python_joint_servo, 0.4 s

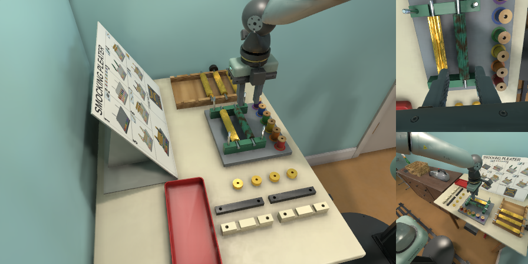R joints 18 29 -17 94 10 58 52, 502 -275 139, 0 0 -100, -100 0 0, 34. Torso joints 458. Camera 761 275 612, -15 -69 -71, -98 22 -1
arm.servo_j([0.312, 0.514, -0.305, 1.642, 0.176, 1.016, 0.901])
arm.gripper.move(0.034)
torso.move(0.458)

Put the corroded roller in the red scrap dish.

arm.servo_j([0.312, 0.520, -0.302, 1.656, 0.177, 0.992, 0.897])
